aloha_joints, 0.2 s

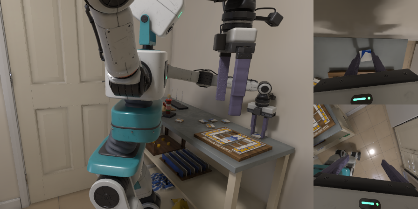R joints -1 126 30 117 -45 95 -141, 312 -311 318, 0 0 -100, 0 -100 0, 128. L joints 79 17 -77 36 72 -85 62, 653 248 20, 6 6 -100, 68 -73 0, 44. Torso joints 364. Base. Camera 177 -799 433, -8 96 -26, 100 9 4
[1.383, 0.290, -1.348, 0.632, 1.255, -1.485, 1.080, 0.34, -0.018, 2.200, 0.520, 2.036, -0.794, 1.652, -2.465, 1.00, 0.364, 0.000, 0.000, 0.000]

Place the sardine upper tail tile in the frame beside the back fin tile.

[1.388, 0.293, -1.346, 0.639, 1.255, -1.493, 1.083, 0.30, -0.018, 2.199, 0.520, 2.036, -0.794, 1.652, -2.465, 1.00, 0.364, 0.000, 0.000, 0.000]
